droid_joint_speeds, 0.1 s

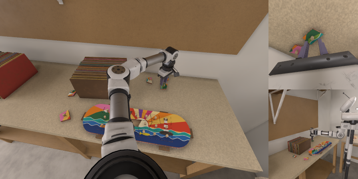R joints -4 91 95 69 87 85 84, 790 -320 41, 1 0 -100, -52 86 -1, 32. Torso joints 682. Base. Head -10 47. Camera 248 -14 594, 67 -12 -73, -17 -98 0

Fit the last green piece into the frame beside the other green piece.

[-0.01, -0.04, 0.04, 0.08, 0.03, -0.05, -0.07, 0.71, 0.000, 0.000, 0.000, 0.00, 0.00, 0.00]
